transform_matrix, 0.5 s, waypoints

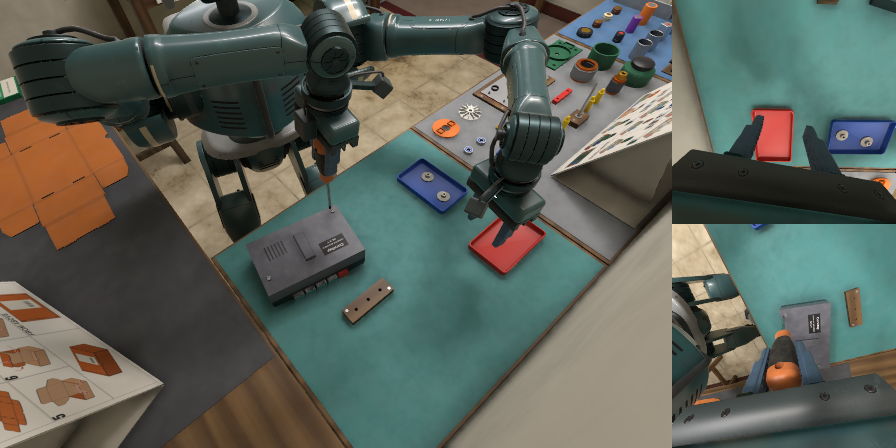R 330 55 216, -7 -8 -99, 99 15 -8, 32. L 508 286 111, 0 0 -100, -100 -8 0, 55. Base. Camera 756 -77 676, -53 18 -83, 39 92 -5
right matrix: -0.156 0.985 -0.073 0.330 0.986 0.150 -0.079 0.055 -0.067 -0.084 -0.994 0.216; gripper: 0.032
left matrix: 0.084 -0.996 0.002 0.508 -0.996 -0.084 0.003 0.286 -0.003 -0.002 -1.000 0.111; gripper: 0.055
base: 0.000 0.000 0.000

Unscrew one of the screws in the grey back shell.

right matrix: 0.819 0.552 -0.158 0.325 0.556 -0.831 -0.022 0.057 -0.143 -0.070 -0.987 0.216; gripper: 0.000
left matrix: 0.084 -0.996 0.003 0.508 -0.996 -0.084 0.003 0.286 -0.003 -0.003 -1.000 0.111
